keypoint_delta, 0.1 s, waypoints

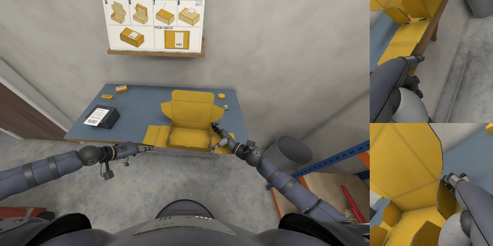R 115 543 337, -97 21 9, 8 -3 100, 96, tips 15 -37 106, 22 130 107, 4 130 108, -12 131 104, -28 120 88. L -246 619 257, 7 100 5, -76 8 -65, 79, tips 12 6 124, 24 -132 109, 6 -43 72, -10 -41 64, -21 -39 58. Base. Head 0 52. Camera 1433, 0 79 62, 100 0 0

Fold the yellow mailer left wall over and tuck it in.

R501514501498485496497497496t499500500i500499501m500501500r500500500l492498503 L502501505501499504496500496t499500500i500497498m500500500r500500499l500500499 E504499
